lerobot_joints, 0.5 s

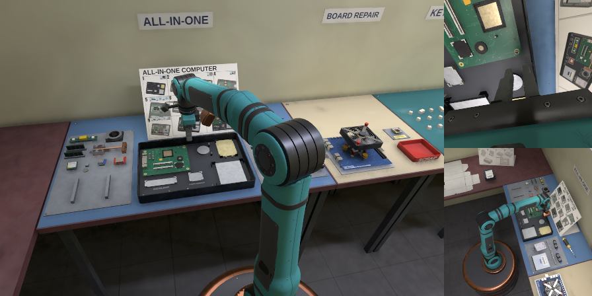R joints -25 3 104 0 73 107, 619 259 68, -1 0 -100, 99 14 -1, 18. Camera -293 213 786, 75 -8 -65, -7 -100 3
{"j1.pos": -24.8, "j2.pos": 2.9, "j3.pos": 103.8, "j4.pos": 0.2, "j5.pos": 73.4, "j6.pos": 106.9, "grip.pos": 16}

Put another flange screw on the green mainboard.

{"j1.pos": -12.1, "j2.pos": -1.5, "j3.pos": 107.6, "j4.pos": 0.1, "j5.pos": 74.1, "j6.pos": 94.2, "grip.pos": 16}
